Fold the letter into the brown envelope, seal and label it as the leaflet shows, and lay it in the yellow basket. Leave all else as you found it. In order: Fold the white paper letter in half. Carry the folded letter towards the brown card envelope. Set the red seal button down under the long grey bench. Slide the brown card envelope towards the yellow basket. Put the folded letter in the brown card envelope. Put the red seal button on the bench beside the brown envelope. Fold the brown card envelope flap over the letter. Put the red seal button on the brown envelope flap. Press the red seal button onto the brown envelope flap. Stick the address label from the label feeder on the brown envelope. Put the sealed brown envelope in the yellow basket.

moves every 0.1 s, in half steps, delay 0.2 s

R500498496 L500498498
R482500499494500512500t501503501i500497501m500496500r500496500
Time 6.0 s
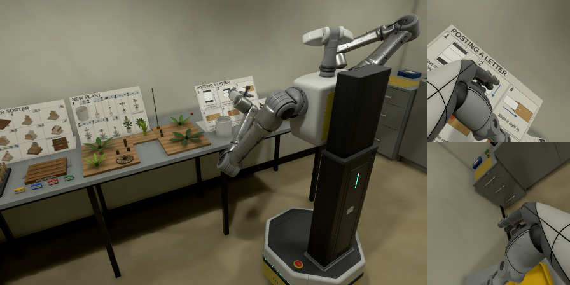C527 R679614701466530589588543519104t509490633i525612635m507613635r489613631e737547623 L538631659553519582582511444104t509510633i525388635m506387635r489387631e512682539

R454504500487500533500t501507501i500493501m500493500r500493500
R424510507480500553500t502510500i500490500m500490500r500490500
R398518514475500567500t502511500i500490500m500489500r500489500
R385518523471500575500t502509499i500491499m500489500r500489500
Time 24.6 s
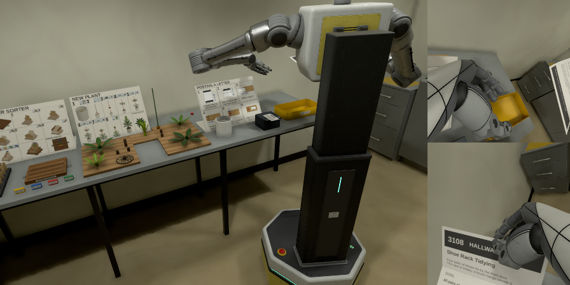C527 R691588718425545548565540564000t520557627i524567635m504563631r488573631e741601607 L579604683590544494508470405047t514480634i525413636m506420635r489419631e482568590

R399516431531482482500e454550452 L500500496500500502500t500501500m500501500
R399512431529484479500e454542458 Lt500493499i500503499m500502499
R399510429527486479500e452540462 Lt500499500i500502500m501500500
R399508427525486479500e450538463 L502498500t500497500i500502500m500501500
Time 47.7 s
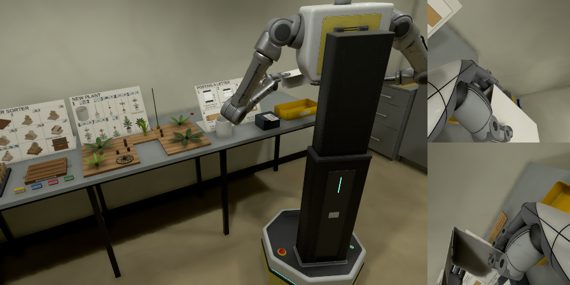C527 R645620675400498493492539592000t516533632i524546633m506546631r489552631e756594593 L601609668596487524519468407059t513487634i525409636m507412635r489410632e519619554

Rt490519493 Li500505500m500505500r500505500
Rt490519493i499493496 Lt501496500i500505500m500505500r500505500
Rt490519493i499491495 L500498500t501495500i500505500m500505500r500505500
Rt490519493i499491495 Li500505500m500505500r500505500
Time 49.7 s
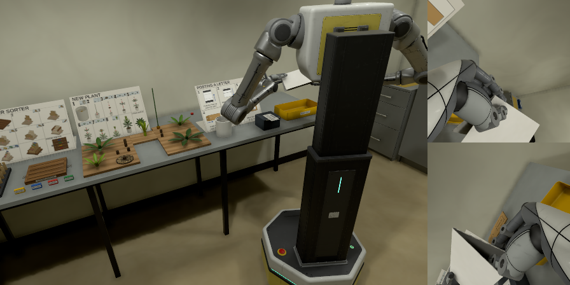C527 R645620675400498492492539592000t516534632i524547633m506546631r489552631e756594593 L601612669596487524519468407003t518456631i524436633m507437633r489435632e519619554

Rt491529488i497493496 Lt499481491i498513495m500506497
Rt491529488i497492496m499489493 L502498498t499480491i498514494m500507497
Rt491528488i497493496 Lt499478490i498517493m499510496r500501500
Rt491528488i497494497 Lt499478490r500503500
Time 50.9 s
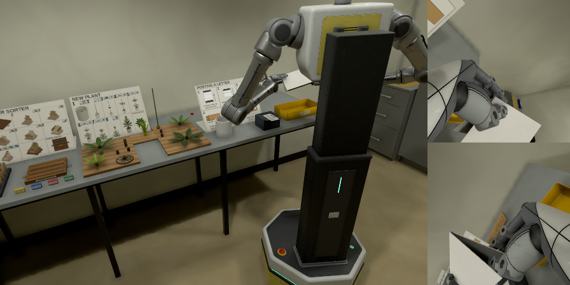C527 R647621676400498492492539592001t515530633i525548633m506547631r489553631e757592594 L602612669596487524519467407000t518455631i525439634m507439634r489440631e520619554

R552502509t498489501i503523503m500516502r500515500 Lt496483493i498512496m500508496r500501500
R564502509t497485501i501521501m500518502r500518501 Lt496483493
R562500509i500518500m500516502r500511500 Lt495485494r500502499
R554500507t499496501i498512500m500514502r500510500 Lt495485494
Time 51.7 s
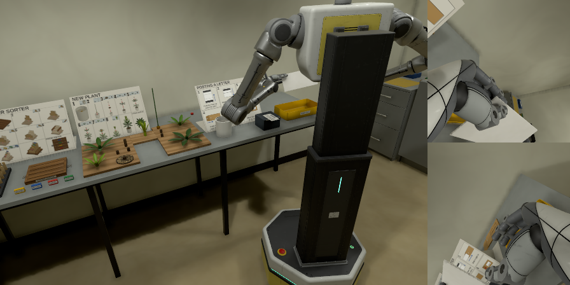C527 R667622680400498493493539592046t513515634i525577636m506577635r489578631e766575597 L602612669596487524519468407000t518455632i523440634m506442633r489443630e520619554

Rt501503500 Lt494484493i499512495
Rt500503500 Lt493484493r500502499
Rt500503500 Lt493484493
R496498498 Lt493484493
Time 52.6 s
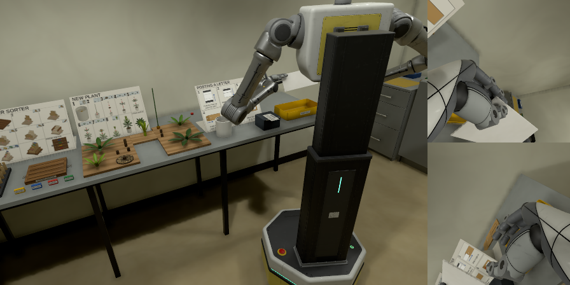C527 R667622680400498493492539592039t514523634i525578636m506578635r489579631e766575598 L602612669596487524519468407000t518455632i524440634m506442633r489444630e520619554

hold
Lr501493499
Li499511496r500491500
hold
Lr500495501
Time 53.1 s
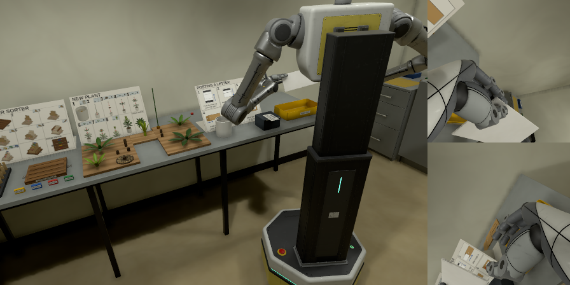C527 R667622680400498493492539592039t514523634i525578636m506578635r489579631e766575598 L602612669596487524519468407000t518455632i524441634m506442633r489437630e520619554

hold
hold
hold
hold
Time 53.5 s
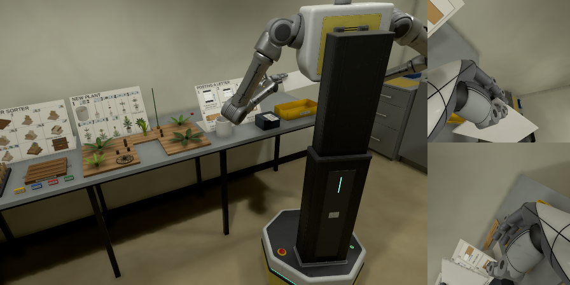C527 R667622680400498493492539592039t514523634i525578636m506578635r489579631e766575598 L602612669596487524519468407000t518455633i525441634m507442634r489430630e520619554

B500501501
B500503506
R498498496 B501505513
B501509520
B501512526
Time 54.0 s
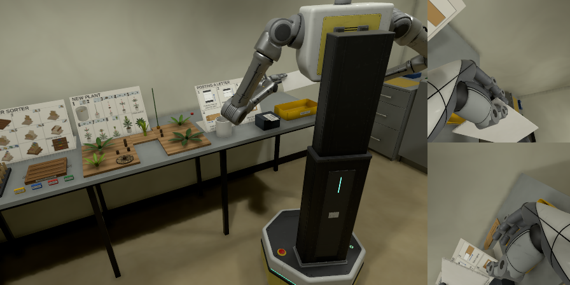C527 R665622681400498491491539592039t514523634i525578636m506578635r489579631e765575599 L600612668596487525520468407000t518455633i525441634m507442634r489430630e519619553

B501515533
B501518540
B501520546
B502523552
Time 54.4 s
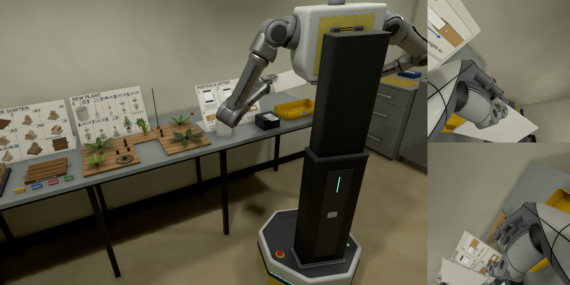C527 R647622683401498483483539591039t514523634i525578636m506578635r489579631e756575609 L584612666594487533528468409000t518455633i525441634m507442634r489430630e514619545

R498498498 B502525558
B501528563
R497498497 B501530567
B502532571
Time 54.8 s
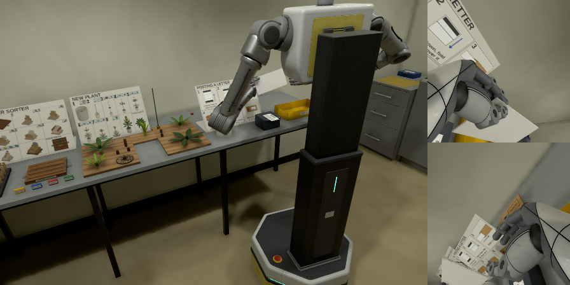C527 R614622685405498467469539587039t514523634i525578636m506578635r489579631e735575627 L554612657587487548542468415000t518455633i525441634m507442634r489430630e505619528

B502533575
B501535579
B501536581
B501537583
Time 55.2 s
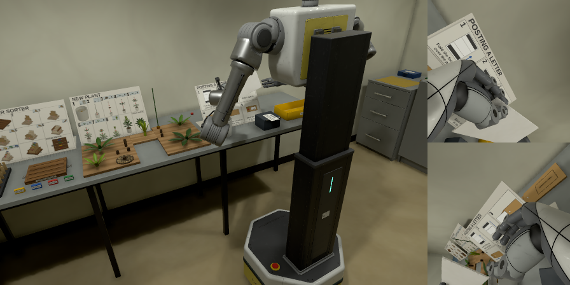C527 R570622678415498448451539578039t514523634i525578636m506578635r489579631e701575647 L517612638575487565559468426000t518455633i525441634m507442634r489430630e497619502

B501537585
B501538586
B501538586
B501538585
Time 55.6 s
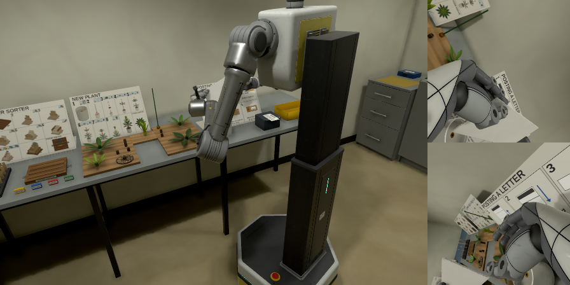C527 R523622658430498428433539564039t514523634i525578636m506578635r489579631e658575661 L481612607556487582575468443000t518455633i525441634m507442634r489430630e495619470

B502537585
B502537584
B501536582
B501535579
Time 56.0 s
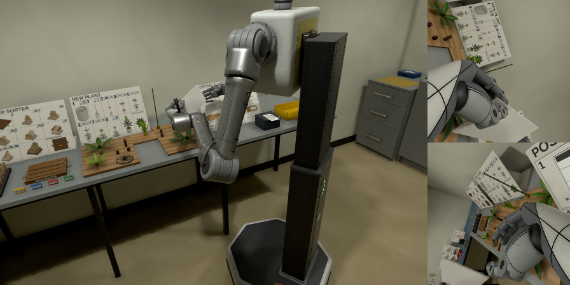C527 R480622627451498413419539545039t514523634i525578636m506578635r489579631e610575664 L453612566534487593587468464000t518455633i525441634m507442634r489430630e502619438

B501534576
B501533573
B501531569
B502528565
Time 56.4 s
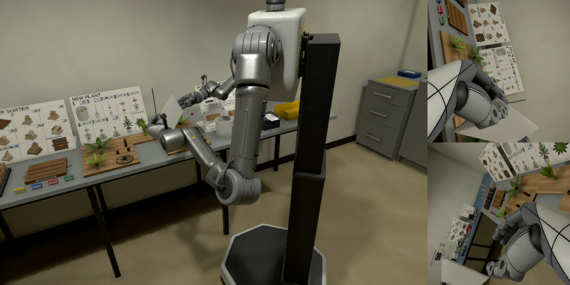C527 R450622590472498404411539525039t514523634i525578636m506578635r489579631e567575656 L438612525511487598593468485000t518455633i525441634m507442634r489430630e515619410

B502526559
B502524554
B501521548
B501518542
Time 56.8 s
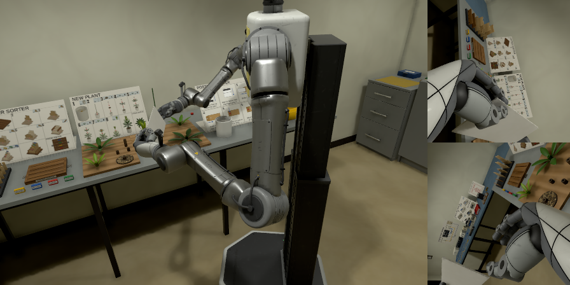C527 R432622555491498400408539508039t514523634i525578636m506578635r489579631e533575641 L432612489493487599595468503000t518455633i525441634m507442634r489430630e530619391

B501516536
B501513530
B501510523
B501507516
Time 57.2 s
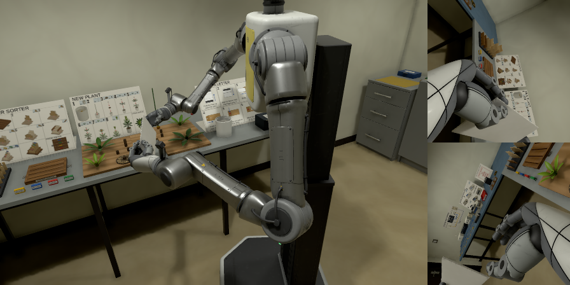C527 R425622534502498400408539498039t514523634i525578636m506578635r489579631e513575628 L433612468482487598594468513000t518455633i525441634m507442634r489430630e542619379

B500504508
B501501503
B507500500
B514499500
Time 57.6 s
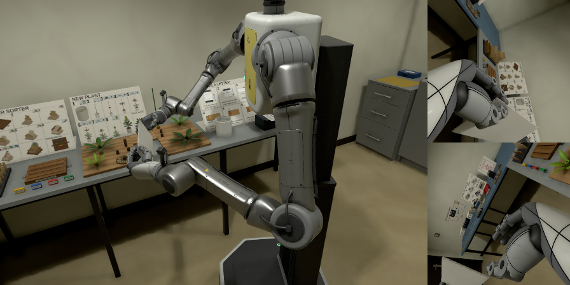C527 R422622523507498400408539493039t514523634i525578636m506578635r489579631e506575622 L433612458477487596593468518000t518455633i525441634m507442634r489430630e547619375

B522498500
B530498500
B537498500
B543497500
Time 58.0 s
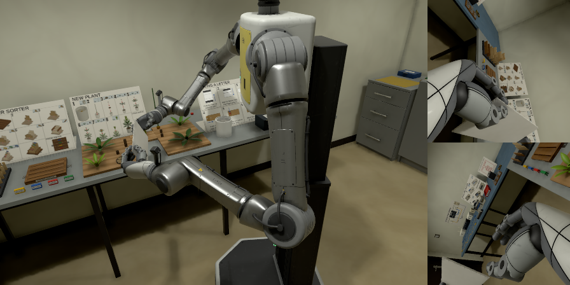C527 R416621524507498400408539493039t514523634i525578636m506578635r489579631e500575622 L427612458477487596593468518000t518455633i525441634m507442634r489430630e542619375

B548497500
B553497501
B556497501
B559496501
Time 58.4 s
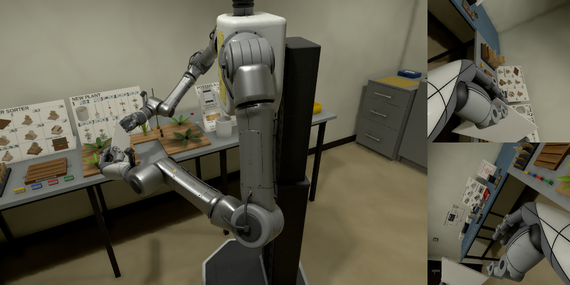C527 R399622524507498400408539493039t514523634i525578636m506578635r489579631e482575622 L410612459477487596593468518000t518455633i525441634m507442634r489430630e524619376

B561496500
B562496500
B561496501
B560496501
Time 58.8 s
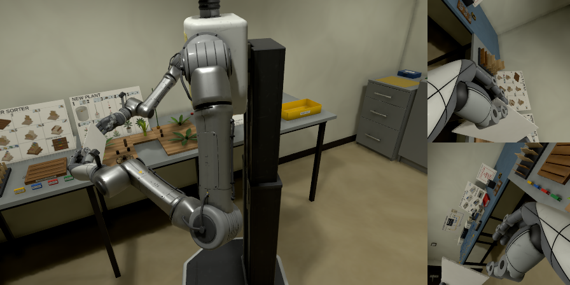C527 R371622524507498400408539493039t514523634i525578636m506578635r489579631e457575623 L382612459477487596593468518000t518455633i525441634m507442634r489430630e499619376

B557497501
B553497500
B548497500
B543497501
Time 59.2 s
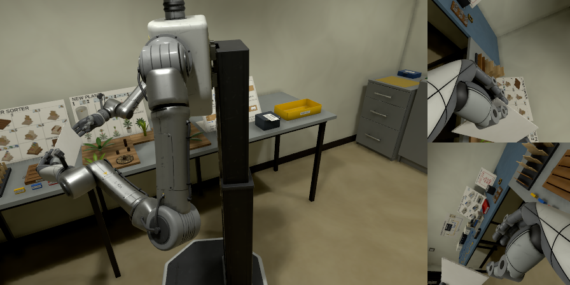C527 R345622524507498400408539493039t514523634i525578636m506578635r489579631e431575623 L356612459476487596593467518000t518455633i525441634m507442634r489430630e474619376

B536498501
B530498500
B522499500
B514499500
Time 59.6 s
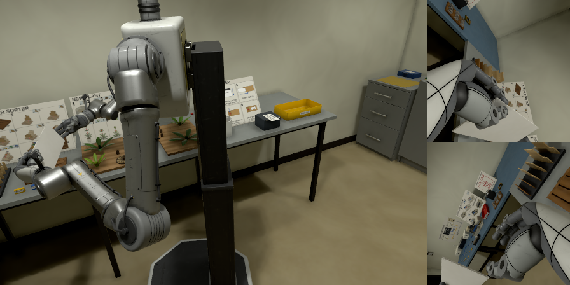C527 R328622524507498400408539492039t514523634i525578636m506578635r489579631e412575623 L339612459476487596593467518000t518455633i525441634m507442634r489430630e456619376

hold
hold
hold
hold
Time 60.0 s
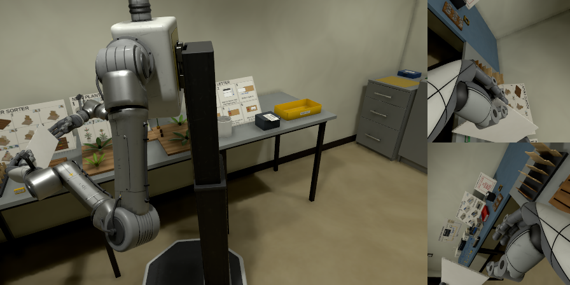C527 R323622524507498400408539492039t514523634i525578636m506578635r489579631e406575623 L334612459476487596593467518000t518455633i525441634m507442634r489430630e449619376

hold
hold
R502506498e498508500 L502506498e498508500
R504520498e498522500 L506520498e498522500
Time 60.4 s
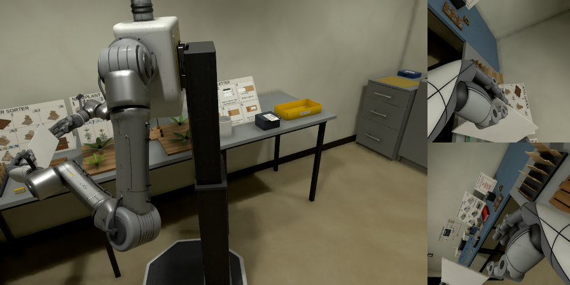C527 R323622524507498400408539492039t514523634i525578636m506578635r489579631e406575623 L334612459476487596593468518000t518455633i525441634m507442634r489430630e449619376

R504536500e498538498 L504536498e498536500
R502546500e496546496 L502548498e498542500
R502550498e496546496 L500550500e498542500
R502544498e496544498 L502546500e498542500
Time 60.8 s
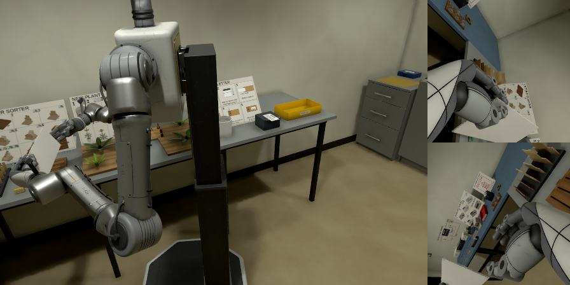C527 R323628524507498400408539492039t514523634i525578636m506578635r489579631e406580623 L335618459476487596593468518000t518455633i525441634m507442634r489430630e449623376

R502542498e498544498 L502542498e498542500
R504538498e498542500 L502540498e498542500
R504536498e498540500 L502536498e496542500
R502528498e498536502 L502528498e496542500
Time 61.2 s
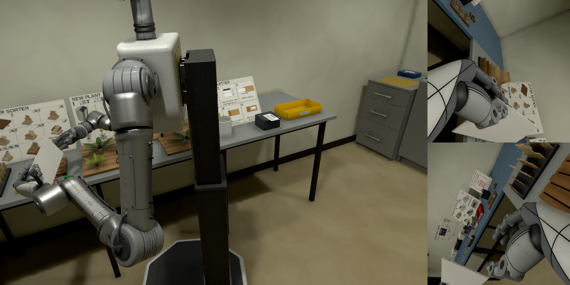C527 R323638524507498400408539493039t514523634i525578636m506578635r489579631e406589622 L335628459476487596593468518000t518455633i525441634m507442634r489430630e449632376

Re498522502 Le496528500
hold
R502498500
hold
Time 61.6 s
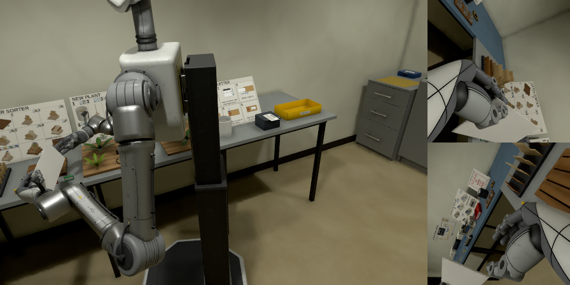C527 R323643524507498400408539492039t514523634i525578636m506578635r489579631e406597623 L334633458476487596593467519000t518455633i525441634m507442634r489430630e449641376

hold
E499500
L502500500 E485499
E458498
E424496
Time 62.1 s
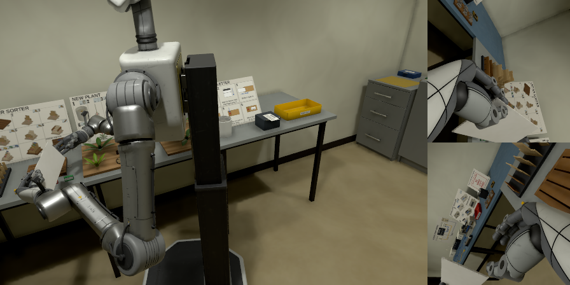C527 R323643524507498400408539492039t514523634i525578636m506578635r489579631e406596623 L335633459476487596593468518000t518455633i525441634m507442634r489430630e449640376

E393494
E373492
E367492
E376493
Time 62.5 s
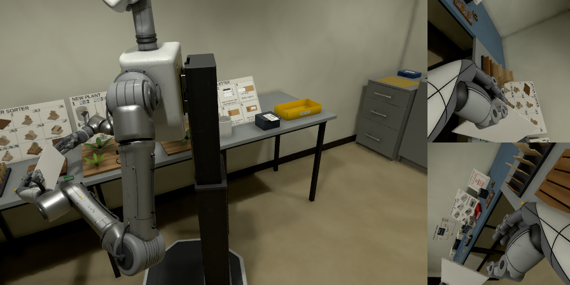C527 R323643524507498400408539492039t514523634i525578636m506578635r489579631e406596623 L335633459476487596593468518000t518455633i525441634m507442634r489430630e449641376

E400494
E436496
hold
hold
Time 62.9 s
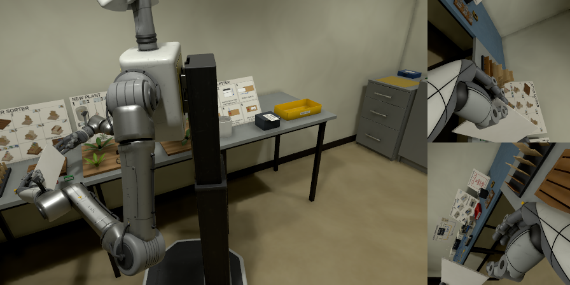C527 R323643524507498400408539492039t514523634i525578636m506578635r489579631e406596623 L335633459476487596593468518000t518455633i525441634m507442634r489430630e449641376

hold
hold
hold
hold
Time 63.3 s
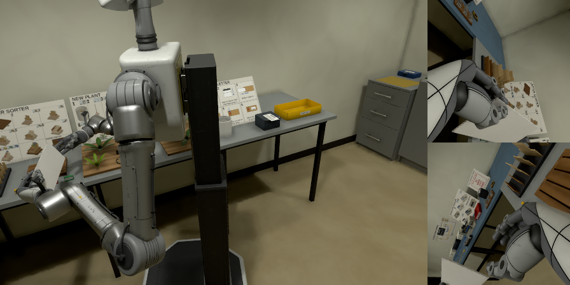C527 R323643524507498400408539492039t514523634i525578636m506578635r489579631e406596623 L335633459476487596593468518000t518455633i525441634m507442634r489430630e449641376

hold
Rt499498501i499504501m500498499
Rt498489501i497514502m499484489r499489496
Rt496478501i495523501m499470469r499475481
Rt496473499i493528498m500473456r500467459
Rt497477497i494521496m501485462r501476447
Ri498511497m501497480r502489464
Ri498502499m501498492
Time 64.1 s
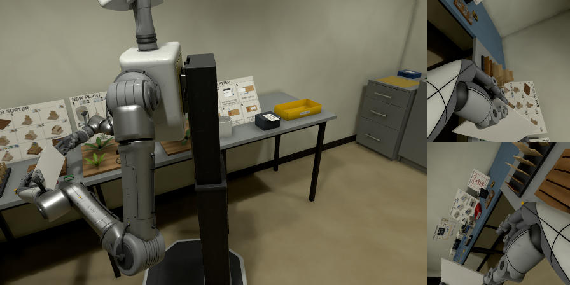C527 R323643524507498400408539492057t511502636i520601637m505550605r488553611e406596623 L335633459476487596593468518000t518455633i525441634m507442634r489430630e449641376

Ri499503499m500500494r500501494
R503496500t501504501i499501500
R510482519494508498500t501508501i500497500m500501497
R520462544487518494500t502510501i500492501
